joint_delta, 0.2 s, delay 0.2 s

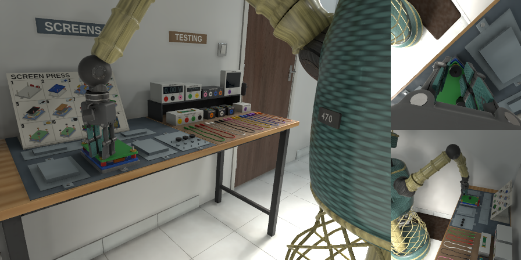R joints 137 24 8 111 -45 -34 -39, 687 -317 67, 0 0 -100, 92 -38 0, 31. Torso joints 621. Base. Camera 487 412 349, -10 -95 -29, -99 10 3

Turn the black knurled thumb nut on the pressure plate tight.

R490498512488497493506499 B500500500
